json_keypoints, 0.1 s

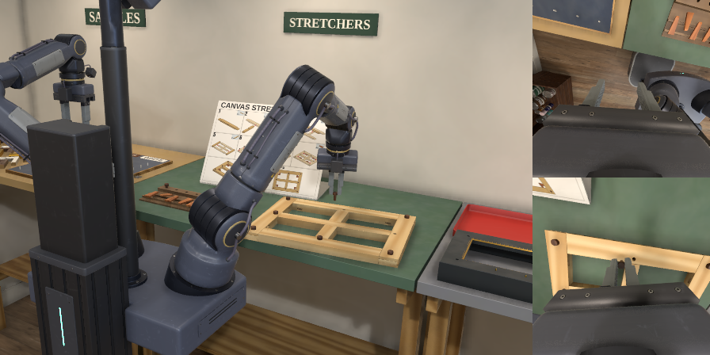R 517 -292 79, 16 6 -98, 35 -94 0, 13. L 202 398 240, 0 0 -100, 12 -99 0, 59. Base. Camera -840 -816 560, 83 46 -30, 49 -87 2
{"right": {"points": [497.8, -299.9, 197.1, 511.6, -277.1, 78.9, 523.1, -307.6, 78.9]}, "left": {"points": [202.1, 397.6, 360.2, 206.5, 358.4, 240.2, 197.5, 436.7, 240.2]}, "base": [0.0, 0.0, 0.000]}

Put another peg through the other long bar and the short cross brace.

{"right": {"points": [503.6, -328.0, 186.3, 519.8, -311.7, 68.1, 526.9, -330.4, 68.2]}}
